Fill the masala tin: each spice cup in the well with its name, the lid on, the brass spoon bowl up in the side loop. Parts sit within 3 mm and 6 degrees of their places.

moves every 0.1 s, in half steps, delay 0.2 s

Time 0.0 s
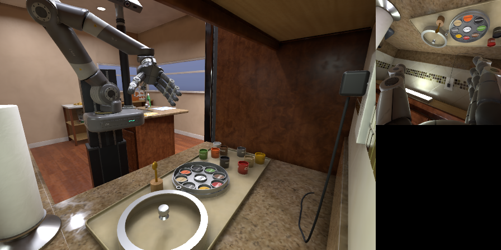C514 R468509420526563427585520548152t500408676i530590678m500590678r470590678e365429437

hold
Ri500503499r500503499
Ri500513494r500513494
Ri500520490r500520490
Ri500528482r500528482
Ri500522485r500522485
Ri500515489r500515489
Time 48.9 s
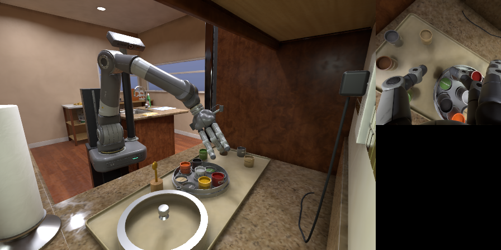C514 R537567424552583480483488402053t500461676i530620661m500537678r470619662e412473464

R528502598502496500500i500501499
R525506588500496500500
R521512579
R515516555r500502498
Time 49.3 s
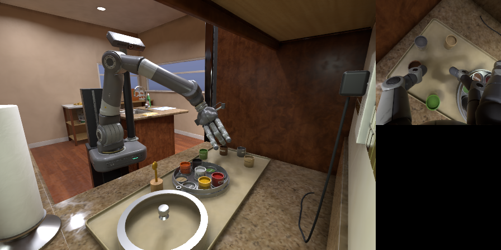C514 R543567446552583482485488402053t500461676i530625657m500537678r470624658e415473468

R509518531
R503516514
R500512504
hold
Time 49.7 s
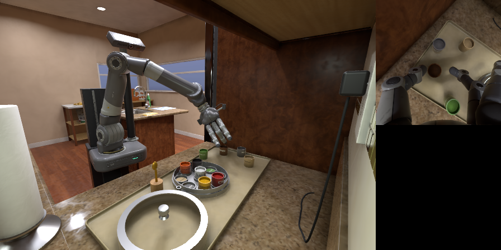C514 R546570459552583482486488402053t500461676i530625657m500537678r470623659e419474470

R500502500500498502500
hold
hold
R500516498
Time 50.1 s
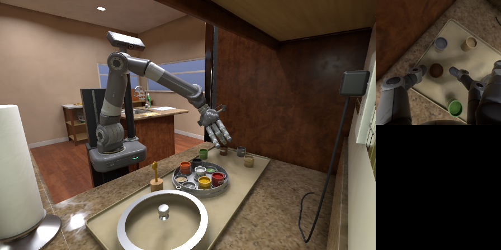C514 R546572459552584483487488402053t500461676i530625657m500537678r470623659e420475470

R500532498e513504489
R500538500e513506489
R500530500t500503500m500497500r500502498
R498522502i500499501m500496500r500501499
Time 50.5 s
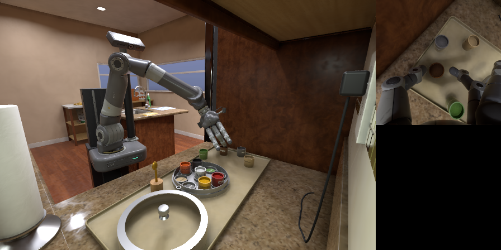C514 R546575459552584483488488402053t500461676i530625657m500537678r470623659e421475468

R500512500i500500499m500497500r500502498
R500508498t500510500i500500499m500495500
R500506500t500505500i500501499m500495500
R500506500t500505500
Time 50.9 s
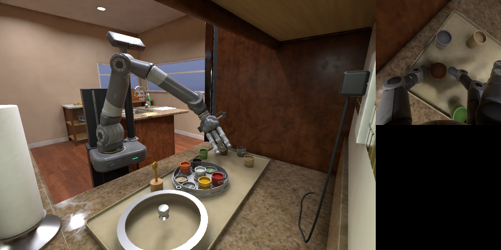C514 R546580459552584483487488402048t500463676i530624658m500534678r470622660e423476468

Rt500501500m500498500
Rt500504499i500496503m500493498r500501499
R500496500t500507498i500493506m500488497r500497502
R500478500t500509497i500493506m500487496r500493506
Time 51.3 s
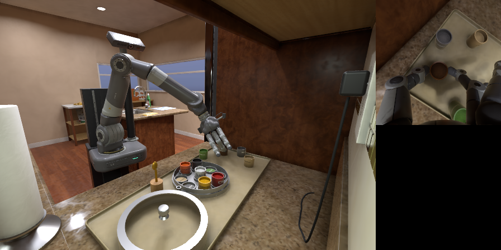C514 R546581459552584483487488402041t500467676i530625656m500532678r470622660e424476468

R500456498t500509498i500492506m500487497r500492506
R495436484500492500500t500509498i500492506r500494504
R489428467500484500500i500492506r500495503
R485442443500478500500i500492505r500493504
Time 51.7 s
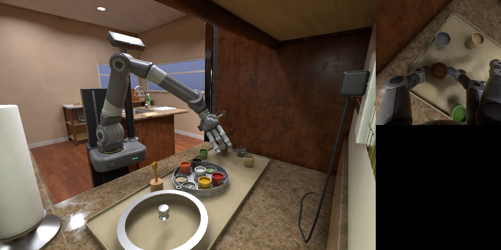C514 R547577459552584483487488402039t500468675i530618663m500530678r470614666e422476468

R480462427502476500500i500492505m500487496r500492505
R479478415502474500500i500492505r500492505
R476490412500470500500i500492505r500493504
R476498410500468500500i500492504r500496502
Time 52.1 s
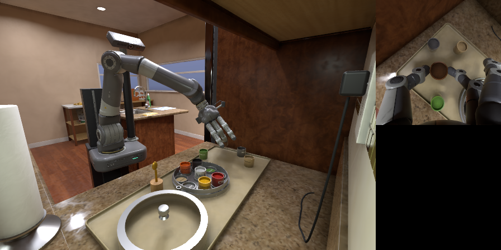C514 R543565448554584491502488401038t500469676i530608669m500531678r470606671e413474465

R476500404502466500500e485516423
R473500398502466500500i500495502r500498501e486524411
R471500394500466500500i500496502r500498501e488532409
R473504400500468500500
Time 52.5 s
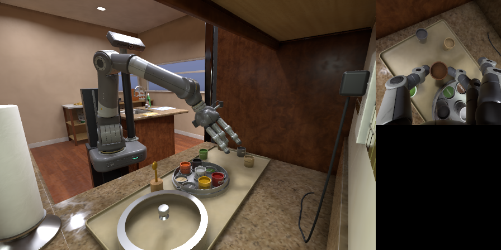C514 R538563429555584504526488404038t500468676i530598675m500530678r470600675e410476453

R476508408500472500500
R479514421500478500500
R485516447500486500500
R492518471
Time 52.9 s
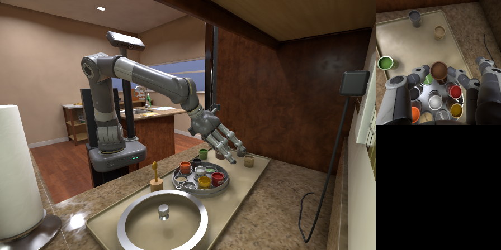C514 R532564407552583517548488413038t500468676i530595676m500530678r470598675e408483434

R497514488500498502500
R500510496
hold
R498502500
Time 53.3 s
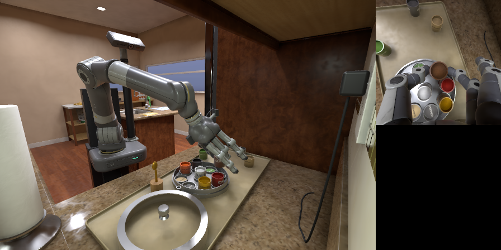C514 R530567400551584521554488416038t500468676i530594676m500530678r470598675e408488427

hold
hold
R500516502
R500532502
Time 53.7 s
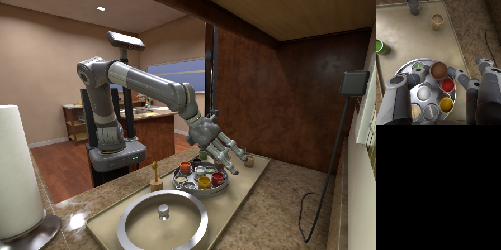C514 R530568399550584521554488416038t500468676i530594676m500530678r470598675e408488427

R500538500
R498532500
R498524502
R500518500
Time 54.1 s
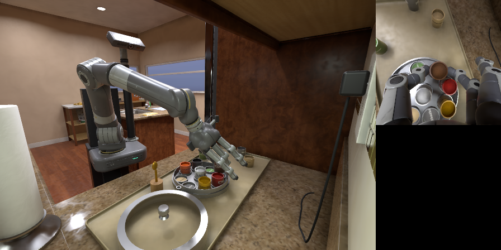C514 R530574399550584521554489416038t500468676i530594676m500530678r470598675e409489425

R500514500
R500512500
R498508500
R500506500
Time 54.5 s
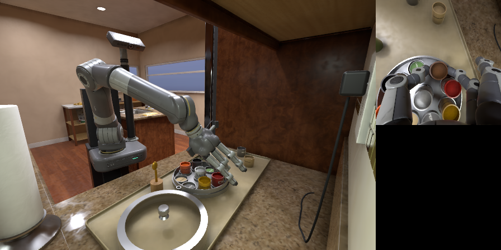C514 R530579400550584521554489416038t500468676i530594676m500530678r470598675e409490424

R500502500
hold
hold
R500500500t500504499m500493499
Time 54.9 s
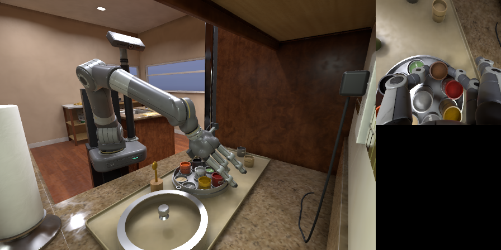C514 R530580400550584521554489416038t500468676i530594676m500530678r470598675e410490424

Rt500501500m500499500
Rt500498500m500501500
R500494500t500497500m500502500
R500476502t500496500m500503500
R502458506500502500500
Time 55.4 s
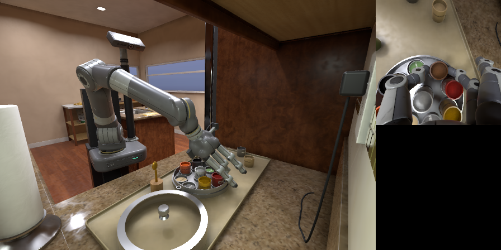C514 R530580400550584521554488416041t500467676i530594676m500532678r470598675e410490424

R516448525500510500500t500497500i500507497r500506497
R532448547500518500500t500496500i500517491m500503500r500515491
R546460570500524500500i500523486m500503500r500520487
R555478582500528500500i500520486r500518487
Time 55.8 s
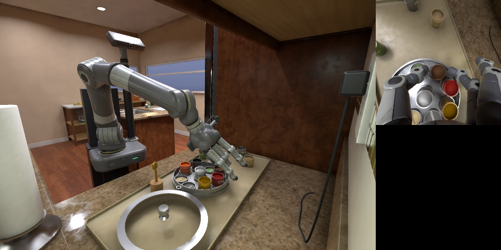C514 R531572402551584519550489414047t500464676i530596676m500534678r470599675e410487428

R559490583498532500500i500513490r500513490
R557498583498534500500i500508493r500508493
R553498582498532498500i500505496e533488553
R553498578498530498500e531496539
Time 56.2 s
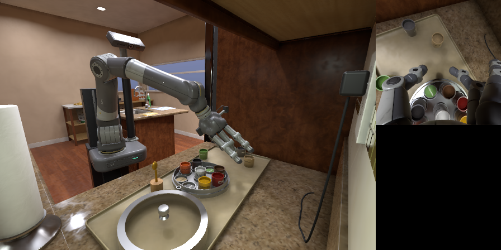C514 R543567418554584508532489406053t500461676i530619661m500537678r470620661e416481442

R553500576500530498500r500502499e539502533
R555502582500530500500e545508528
R555504580498528500500e551512528
R552508574498524498500i500501500e553514534
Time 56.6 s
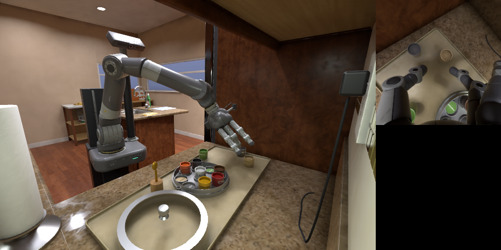C514 R555566435554584495508489401053t500461676i530624657m500537678r470624657e424480452

R543512561500520498500
R527518540500512500500
R514518521498506500500
R505514508
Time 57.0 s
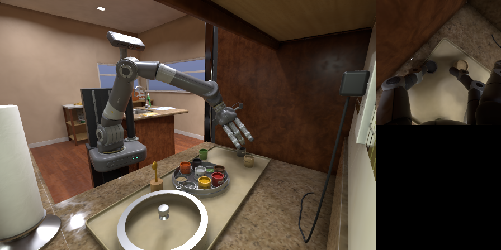C514 R566568451552584485490488401053t500461676i530625657m500537678r470625657e435483458

R500508502
hold
hold
hold
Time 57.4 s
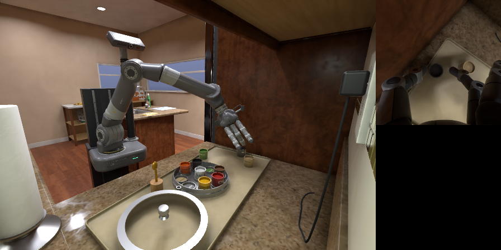C514 R568571453552584482487487402053t500461676i530624658m500537678r470625657e438484460

R500518500
R502534500
R502538500
R500530500t500503500m500497500
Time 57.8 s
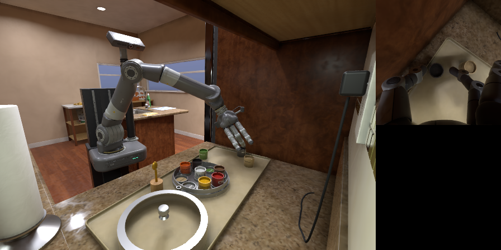C514 R568574453552584483487487402053t500461676i530624658m500537678r470625657e438484460

R500520500i500500499m500495499r500499501
R500514500t500503500i500501499m500497500r500499500
R500510500t500506500m500495500r500500499
R498506500m500496500r500501499
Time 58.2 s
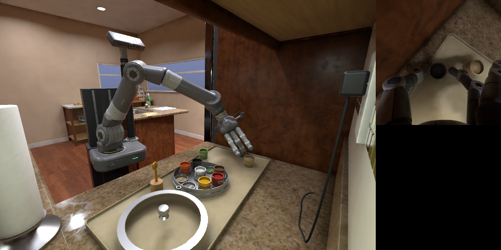C514 R568580453552584483487487402048t500463676i530622659m500534678r470625657e440486460

R498504500t500505500m500495500
Rt500499500m500499500
Rt500503499i500501499m500495499r500498502
R500496500t500506498i500498502m500490497r500493506
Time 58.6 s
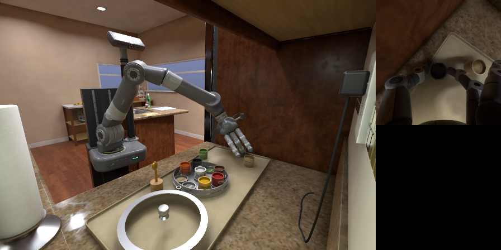C514 R568581454552584483487487402041t500466676i530623659m500531678r470625656e441486460

R500478500t500510497i500493505m500486496r500493506
R498456498t500509498i500491507r500493506
R487436487500494500500t500509498i500491507r500492506
R476426474500488500500i500495503r500492506
R456438452502484500500i500498501r500492506
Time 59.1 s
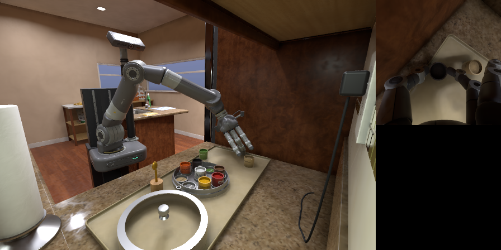C514 R568577453552584483487487402039t500467675i530614666m500530678r470619662e439485460

R440460437502482500500r500492505
R431480425500480500500i500502499r500492505e432478484
R427494422500476500500e439480493
R427500422502474502500r500493504e448484496
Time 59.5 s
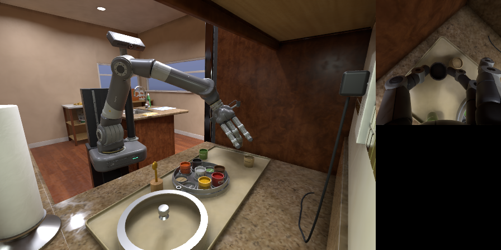C514 R559564444554583489498488401039t500467675i530604673m500530678r470610669e427480456

R429500422502474502500e455488492
R429500422500474500500
R425500420500474500500r500497501
R425500418500474502500
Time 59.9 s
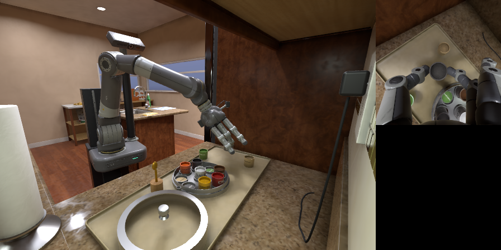C514 R544563428555584499517488402039t500467675i530607671m500530678r470601674e415476455

R427502420502472502500r500498501
R427502422502472502500r500496501
R425502418502474502500
R425500420500476500500
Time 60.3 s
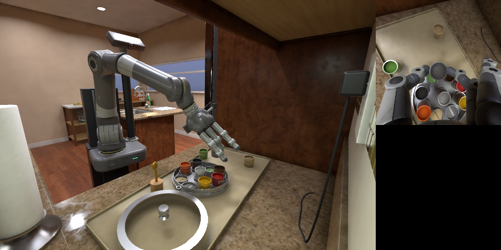C514 R527563411554583510536487408039t500467675i530607671m500530678r470598675e406476449

R425504420500478500500
R430506426500480502500
R438512431502484502500e478524448
R454516450502490502500e482522457
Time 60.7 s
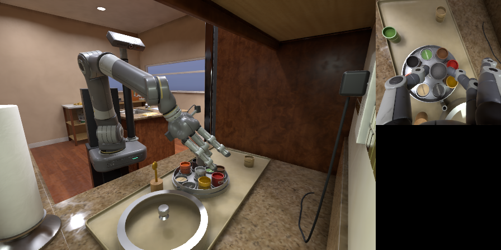C514 R511563394552583519552487416039t500467675i530607671m500530678r470594676e400479440

R469518468500494502500
R487516487
R496514496
R498510498
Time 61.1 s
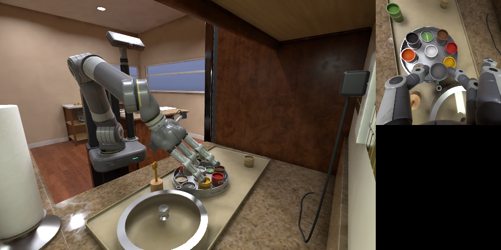C514 R500566383549583524560488421039t500467675i530607671m500530678r470594676e397483431

hold
hold
hold
R502516500
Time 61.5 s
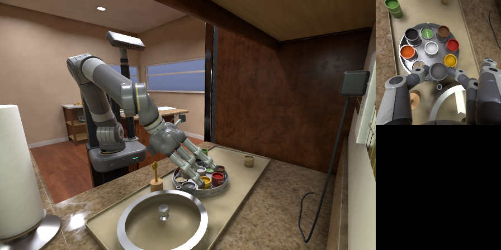C514 R500568382549584525560488421039t500467675i530607671m500530678r470594676e396484430

R502532502
R502538502
R500532500
R500524500
